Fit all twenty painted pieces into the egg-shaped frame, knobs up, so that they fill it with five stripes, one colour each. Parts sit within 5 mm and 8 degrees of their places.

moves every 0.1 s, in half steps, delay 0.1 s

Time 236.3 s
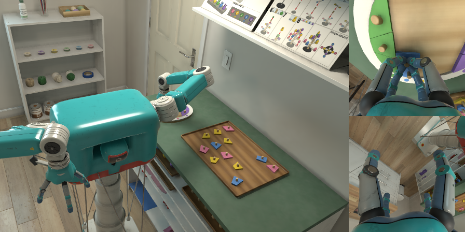C534 R429688411500600500587500549126t500427623i572500623m500572623r428500623e358648410 L502760645500600500563500577007t500509622i509500623m500490622r490500623e552675603

L497500496i482501489r518501489
L498500498i482501489r518501489
L498502500i482501489r518501489
Li482501489r518501489
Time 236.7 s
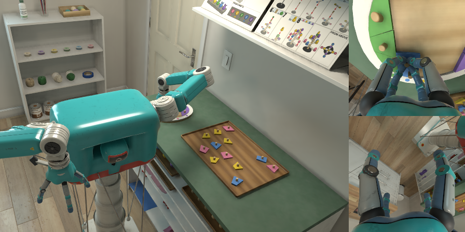C534 R429688411500600500587500549126t500427623i572500623m500572623r428500623e358648410 L502760645500600500564500577007t500509622i509500623m500490622r490500623e552675603

Li482501489r518501489
Li482502489r518501489
Li482502489r518502489
Lt500491495i486501492m500512493r514501492
Lt500497499i495500498m500504498r505500498
Lt500501500i501500500m500499500r499500500
Lt500502500i502500500m500498500r498500500
Lt500503500i503500500m500497500r497500500
L500500500
hold
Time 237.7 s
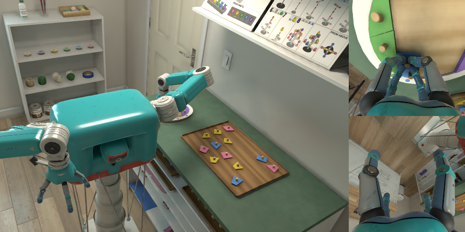C534 R429688411500600500587500549126t500427623i572500623m500572623r428500623e358648410 L502760645500600500563500577012t500513623i511500623m500487622r486500623e552675603

Li503500500m500499500
L502494500t500503500i505500500m500498501r497500500
L506482499m500497501
L514468497500498500500t500503500
L533458492500492500500t500502500
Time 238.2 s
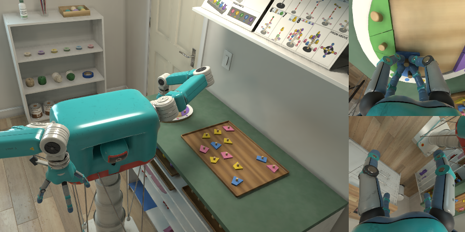C534 R429688411500600500587500549126t500427623i572500623m500572623r428500623e358648410 L502759645500600500563500577017t500515623i516500623m500485623r484500623e553674602

L556456486500486500500
L581462477500478500500
L603472473500470500500
L618484468500462498500
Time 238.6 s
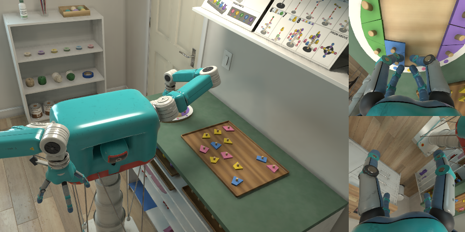C534 R429688411500600500587500549126t500427623i572500623m500572623r428500623e358648410 L514751642500600500555500583020t500517623i517500623m500483623r483500623e561669594

L626494467500456498500
L626498467500452498500
L628498466500448500500
L628498466500448500500
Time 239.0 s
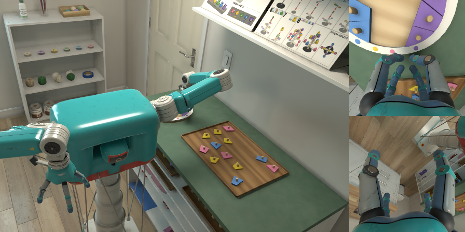C534 R429688411500600500587500549126t500427623i572500623m500572623r428500623e358648410 L540749635500600500527500596021t500517623i517500623m500483623r483500623e572664577

L628500466500448498500
L628500466500448498500
L626500467500448498500
L626500467500452498500e514506463
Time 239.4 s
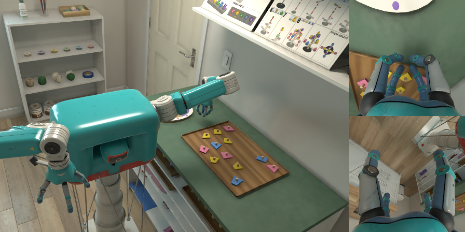C534 R429688411500600500587500549126t500427623i572500623m500572623r428500623e358648410 L568749628500600500489500599021t500517623i517500623m500483623r483500623e576661564

L624504469500456498500e513516473
L609512472500464500500
L587520476500474500500
L562522484500484498500
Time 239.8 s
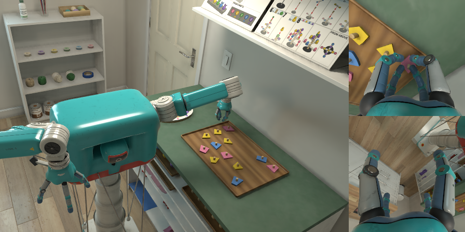C534 R429688411500600500587500549126t500427623i572500623m500572623r428500623e358648410 L591750622500600500461500592021t500517623i517500623m500483623r483500623e579663558

L541522490500490498500
L522520496
L508514499
L502506500
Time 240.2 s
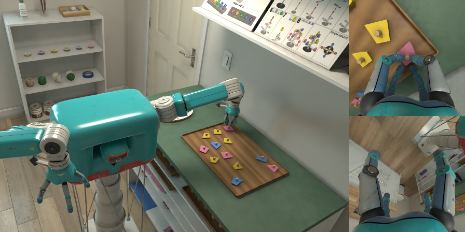C534 R429688411500600500587500549126t500427623i572500623m500572623r428500623e358648410 L604755618500600500451500587021t500517623i517500623m500483623r483500623e579666560

hold
hold
L496506503
L497514505
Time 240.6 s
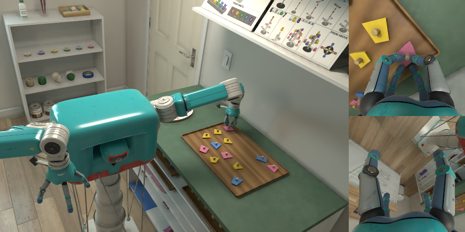C534 R429688411500600500587500549126t500427623i572500623m500572623r428500623e358648410 L604756618500600500451500587021t500517623i517500623m500483623r483500623e579666560

L497520505
L498520502t500496500i495500500m500505500r504500500
L500514500i494500500r505500500
L500506500t500495501m500506500r505500500
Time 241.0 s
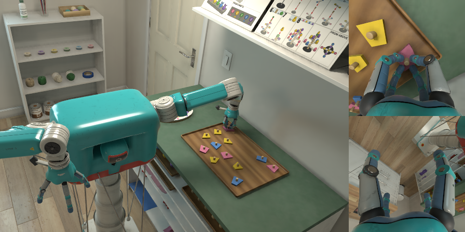C534 R429688411500600500587500549126t500427623i572500623m500572623r428500623e358648410 L604761619500600500451500587020t500517623i517500624m500484623r483500623e579668563

Lt500495500i494500499m500506499r506500499
Lt500495500i494500500m500506500r506500500
Lt500498500i494500500m500502500
Lt500495497i493500496m500507496r506500496
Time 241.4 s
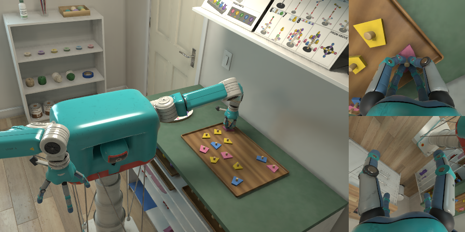C534 R429688411500600500587500549126t500427623i572500623m500572623r428500623e358648410 L604762619500600500451500587009t500511624i511500624m500489624r488500624e579668564

Lt500491494i486500491m500514491r513500491
Lt500487491i481500486m500519487r519500487
Lt500488493i482500488m500518489r518500489
L498492500i483500489
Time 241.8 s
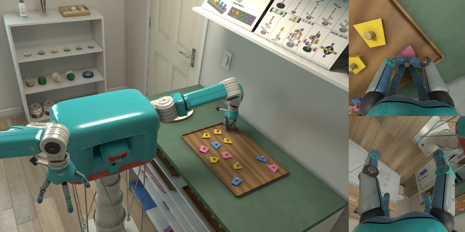C534 R429688411500600500587500549126t500427623i572500623m500572623r428500623e358648410 L604762619500600500451500587007t500510623i509500623m500490623r489500623e579668563

L498486500
L498476502
L493464505
L478452514500502500500
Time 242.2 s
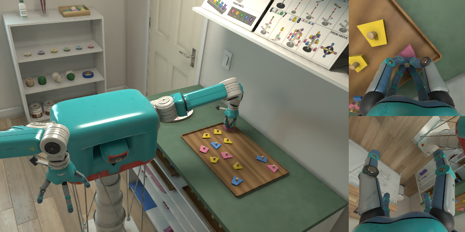C534 R429688411500600500587500549126t500427623i572500623m500572623r428500623e358648410 L604759619500600500451500587007t500510623i509500623m500491623r489500623e579667562

L460448528500504500500
L439452542498506500500
L419460556498508500500
L404474566500512500500
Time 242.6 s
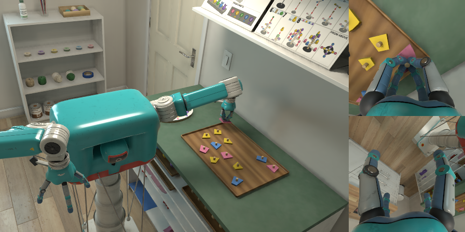C534 R429689411500600500587500549126t500427623i572500623m500572623r428500623e358648410 L596749624500600500454500589006t500510623i509500623m500491623r489500623e578664561

L397488572500514500500
L393496573500514500500
L395498572500516502500
L395498572500516502500i485500491m499515491
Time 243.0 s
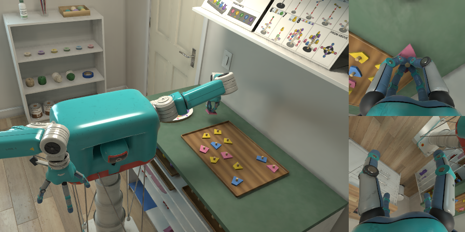C534 R429688411500600500587500549126t500427623i572500623m500572623r428500623e358648410 L574746639500600500462501593006t500511623i508500622m500492622r489500623e575664572

L395498572500516500500
L393498573500516500500
L395498572502516500500
L395502570502514500500
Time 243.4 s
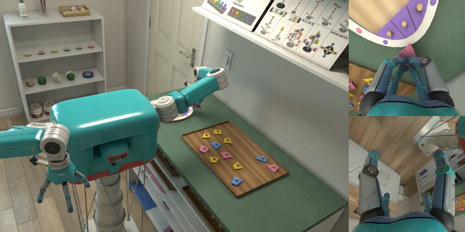C534 R429688411500600500587500549126t500427623i572500623m500572623r428500623e358648410 L551746654500600499474501596006t500511623i508500622m500492622r489500623e566668587

L399508567500512500500i486501491m499514491r518501489
L414520561500510502500i486501492m499514492r518501489
L432528549500508502500i486501492m499514492r518501489
L455530531502504500500i486501492m498514492r518501489
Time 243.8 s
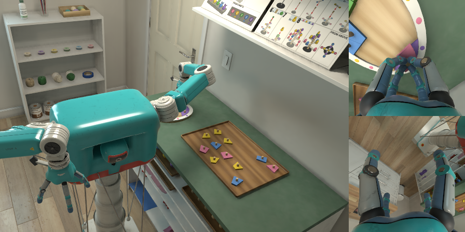C534 R429688411500600500587500549126t500427623i572500623m500572623r428500623e358648410 L530749668500600499483500599006t500511623i508500622m500492622r489500623e552673603

L471530518502502500500i486501492m498514492r518501489
L485524509i486502491m498514491r518502488
L495514505i486502491m498514491r518502488
L500506502i486502492m498514492r518502489
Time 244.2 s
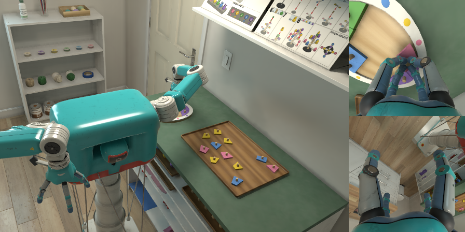C534 R429688411500600500587500549126t500427623i572500623m500572623r428500623e358648410 L523755673500600500485500599006t500511623i508500622m500492622r489500623e545677608

Li486502492m498514492r518502489
Lt499487492i486502492m498514492r519502489
L500498500i486502492m498514492r519502489
Lt499487492i486502492m498514492r519502489
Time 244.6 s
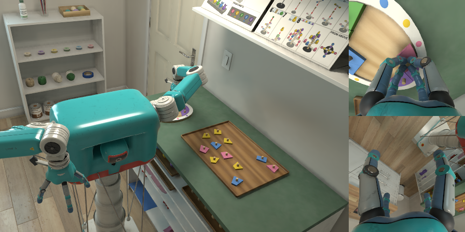C534 R429688411500600500587500549126t500427623i572500623m500572623r428500623e358648410 L523756673500600500485500599006t500511623i508500622m500492622r489500623e544677608

Lt499487492i486502492m498514492r519502488
L500500500i487502492m497514492r519502488
L498504500500502500500i487503492m497514492r519502488
L498508500i487503492m497513492r519503488
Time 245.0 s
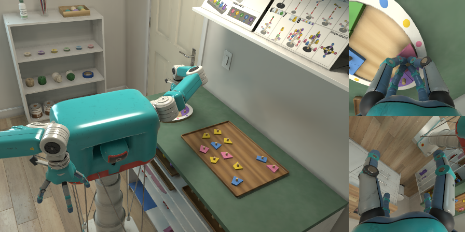C534 R429688411500600500587500549126t500427623i572500623m500572623r428500623e358648410 L523757673500600500485500599006t500511623i508500622m500492622r489500623e544677608

L498510500i487503492m497513492r519503488
L500512500t499487492i487503492m497513492r519503488
L502510502t499487492i487503492m497513492r519503488
L505506503t499486492i487503492m497513492r519503488
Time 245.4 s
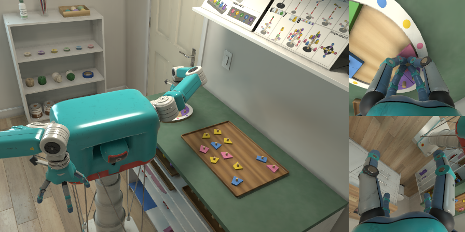C534 R429688411500600500587500549126t500427623i572500623m500572623r428500623e358648410 L522759673500600500486500599006t500511623i508500622m500492622r489500623e544679609

L505502503t499486492i487503493m497513492r519503488
L502502502t499487493i487503493m497513493r519503489
Lt499487493i487503493m497513493r519503489
L502504502t499486493i487503493m497513493r519503489
Lt499486492i487503493m497513493r519503488
Lt499486492i487503493m497513493r519503488
Lt499486492i487503493m497513493r519503488
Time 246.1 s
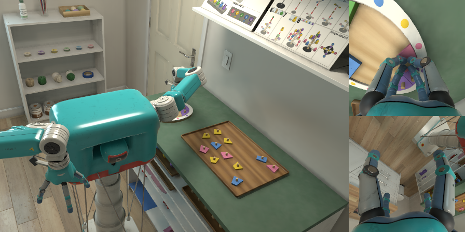C534 R429689411500600500587500549126t500427623i572500623m500572623r428500623e358648410 L523760673499600500486500599006t500511623i509500622m500491622r489500622e543679609

Lt499486492i487503493m497513493r519503488
Lt499486492i487503493m497513493r519503488
L502502500t499486492i488503493m497513493r519503488
L500500500t499490494i491503495m497510495r515502492
Lt500496498i497501498m499503498r505501497
Lt500501500i501500500m500499500r499500500
Lt500502500i502500500m500498500r498500500
Lt500503500i503500500m500497500r497500500
hold
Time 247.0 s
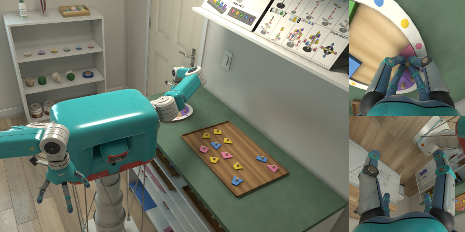C534 R429688411500600500587500549126t500427623i572500623m500572623r428500623e358648410 L523760673500600500486500599010t500513623i511500623m500490623r487500623e543679609

Li502500500m500498500
Li502500500m500497500r499500500
L500496500t500502500i504500500m500495500r498500500
L503482495i504500501
L508466486t500502500m500497501r498500500
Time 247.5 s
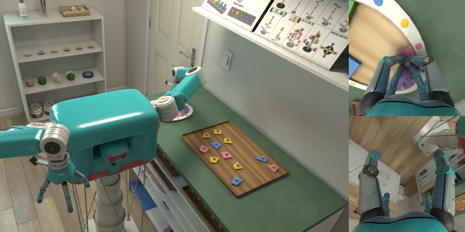C534 R429688411500600500587500549126t500427623i572500623m500572623r428500623e358648410 L523760673500600500486500599016t500515623i513500622m500486622r485500623e543679609

L519458468500496500500m500498501
L529456448500492500500
L543464425498488500500i501500500
L554474407498484500500
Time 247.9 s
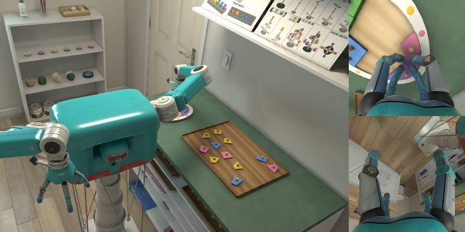C534 R429688411500600500587500549126t500427623i572500623m500572623r428500623e358648410 L527752667500600500483500599021t500517623i516500623m500483623r483500623e551673603

L564486395500478500500
L567494388500476500500
L566498386498474500500
L566498386498472500500
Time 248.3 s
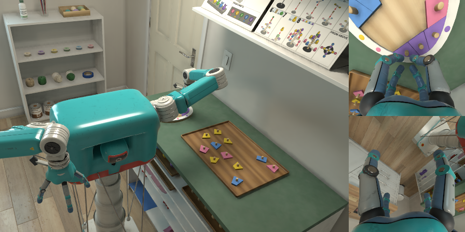C534 R429688411500600500587500549126t500427623i572500623m500572623r428500623e358648410 L540749645500600501469499595021t500517623i517500623m500483623r483500623e568667584

L566498386498470500500e546486388
L566500386498470498500
L566500386500470500500
L566498386500470500500
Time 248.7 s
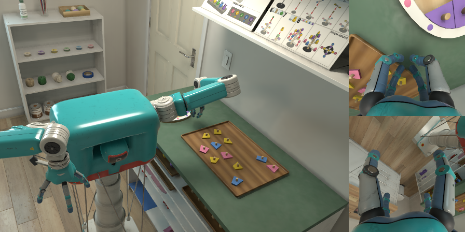C534 R429688411500600500587500549126t500427623i572500623m500572623r428500623e358648410 L555749621500600500449500586021t500517623i517500623m500483623r483500623e578663560

L564496386500470500500
L567498388498470498500
L568500386498472498500
L566500386498472498500
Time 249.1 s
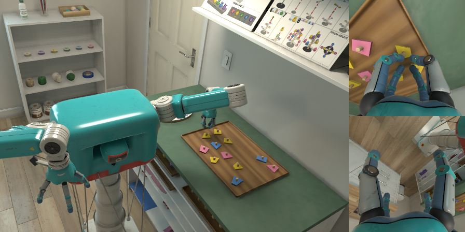C534 R429688411500600500587500549126t500427623i572500623m500572623r428500623e358648410 L570749596500600500431500572021t500517623i517500623m500483623r483500623e580660533

L567500388500474500500
L565502390500476500500
L558510404498480498500
L547518422498486498500
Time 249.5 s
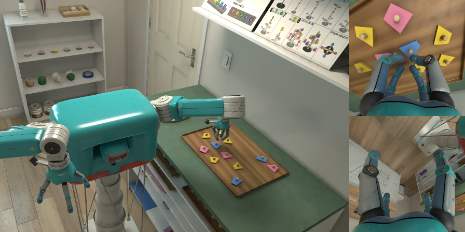C534 R429689411500600500587500549126t500427623i572500623m500572623r428500623e358648410 L584749571500600501419499558021t500517623i517500623m500483623r483500623e573659509

L533522445500492500500
L522522463500494500500
L513518481
L505512493
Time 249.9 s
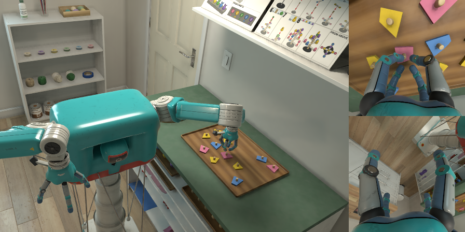C534 R429689411500600500587500549126t500427623i572500623m500572623r428500623e358648410 L592754558500600500414499551021t500517623i517500623m500483623r483500623e569662500

L502506500
L500502502
hold
hold
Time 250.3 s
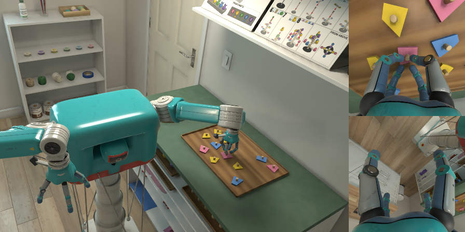C534 R429688411500600500587500549126t500427623i572500623m500572623r428500623e358648410 L593756557500600500414500551021t500517623i517500623m500483623r483500623e570664500

hold
L496504503
L497512505
L498520502
L500520500t500495500i496500500m500504500r504500500
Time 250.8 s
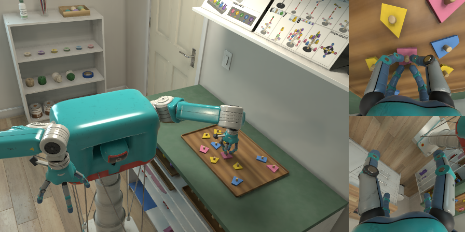C534 R429689411500600500587500549126t500427623i572500623m500572623r428500623e358648410 L593758557500600500414500551021t500517623i517500623m500483623r483500623e570665501

L498514502i495500500m500505500
L498506502t500494500i495500500m500505500r504500500
Lt500494500i494500500m500506500r505500500
Lt500495500i494500500m500506500r505500500
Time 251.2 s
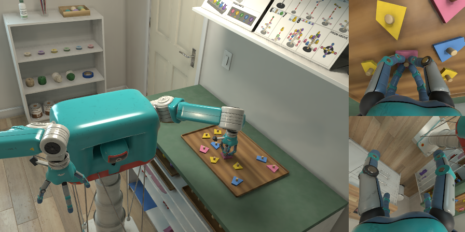C534 R429689411500600500587500549126t500427623i572500623m500572623r428500623e358648410 L593761557500600500414500551013t500512623i513500623m500487623r486500623e571667501

Lt500499499m500502499r505500500
Lt500498499i497500499m500503499r501500500
Lt500493496i491500494m500510494r508500495
Lt500488494i484500490m500517491r514500491
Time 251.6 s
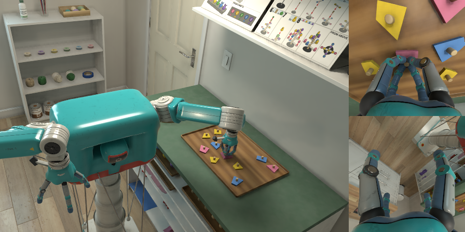C534 R429689411500600500587500549126t500427623i572500623m500572623r428500623e358648410 L593761557500600500414500551010t500511624i511500625m500488624r489500624e571667501

Lt500486492i481500488m500521488r518500488
L500494500m500520488
L498488502r517500490
L497476505
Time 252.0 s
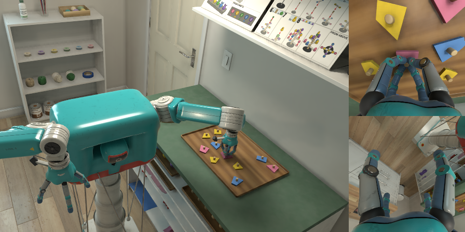C534 R429688411500600500587500549126t500427623i572500623m500572623r428500623e358648410 L593761557500600500414500551006t500509623i510500623m500489623r490500622e571667501

L493464507500502500500
L483454519500508500500
L472448536500514500500
L456450559500526500500
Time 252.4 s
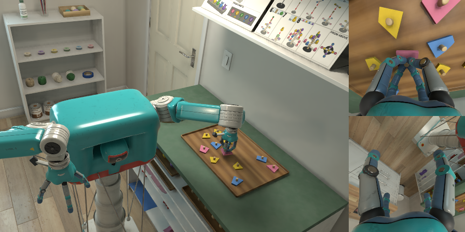C534 R429689411500600500587500549126t500427623i572500623m500572623r428500623e358648410 L591754559500600500415500553006t500509623i510500623m500489623r490500622e570663501

L443460576498538500500
L431476590498548502500e526476577
L426488597500556502500e529482590
L424496597500562500500
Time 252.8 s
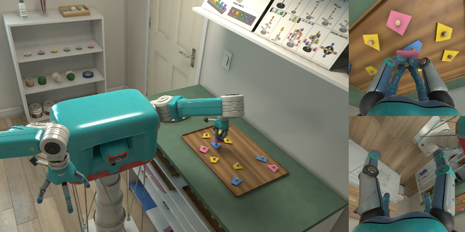C534 R429689411500600500587500549126t500427623i572500623m500572623r428500623e358648410 L579746574500600499432501573006t500509623i510500623m500489623r490500622e573656512

L426498595500566500500
L428498593502568502500
L430498592502568502500
L428498593500568502500
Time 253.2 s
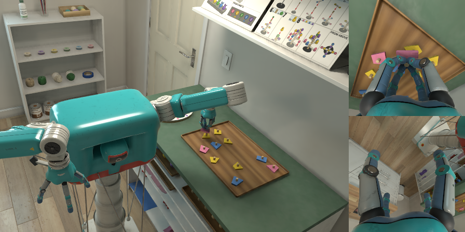C534 R429688411500600500587500549126t500427623i572500623m500572623r428500623e358648410 L563746595500600499473501596006t500509623i510500623m500489623r490500622e578655534

L428498593500568500500
L426498595500568500500
L426498595500566500500
L424502597500562502500
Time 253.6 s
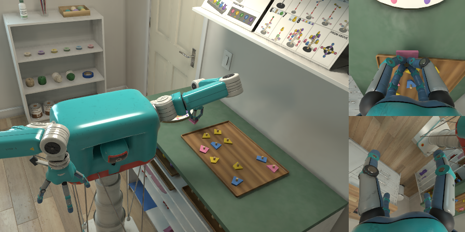C534 R429688411500600500587500549126t500427623i572500623m500572623r428500623e358648410 L550746612500600499516501599006t500509623i510500623m500489623r490500622e577658558

L428508595502556502500
L438518581502542500500
L449526566500530500500
L466528545500518500500
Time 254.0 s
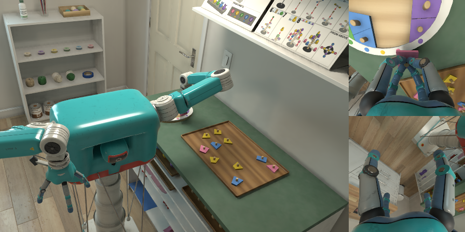C534 R429688411500600500587500549126t500427623i572500623m500572623r428500623e358648410 L532749634500600499559501581006t500509623i510500623m500489623r490500622e570665580

L478528526502510500500
L490522514
L497514505
L500506500
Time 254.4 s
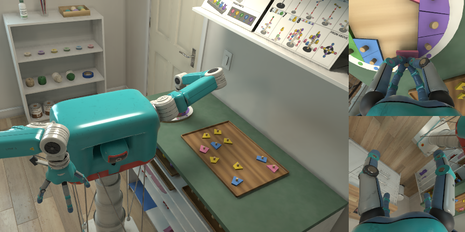C534 R429688411500600500587500549126t500427623i572500623m500572623r428500623e358648410 L527755641500600500566500575006t500509623i510500623m500489623r490500622e565668589

L500502500
hold
hold
hold
L500502502500494500500
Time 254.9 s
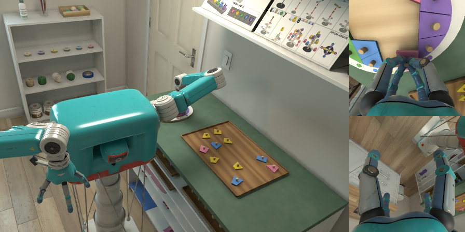C534 R429688411500600500587500549126t500427623i572500623m500572623r428500623e358648410 L527756641500600500566500575006t500509623i510500623m500489623r490500622e565669589

L501508504500490500500
L498512502
L500512502
L502508500
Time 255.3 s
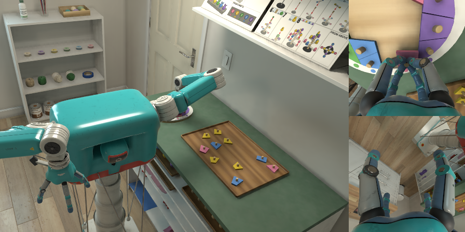C534 R429688411500600500587500549126t500427623i572500623m500572623r428500623e358648410 L527758641500600500562500578006t500509623i510500623m500489623r490500622e564669590

L504504497
L504502497
L504502499
hold
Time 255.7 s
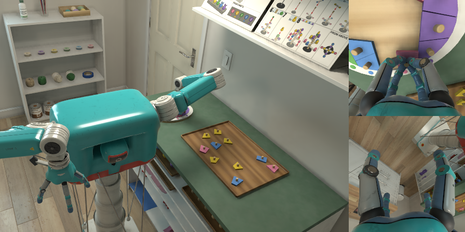C534 R429688411500600500587500549126t500427623i572500623m500572623r428500623e358648410 L527759641500600500562500578006t500509623i510500623m500489623r490500622e564670590

L502502500
hold
hold
hold
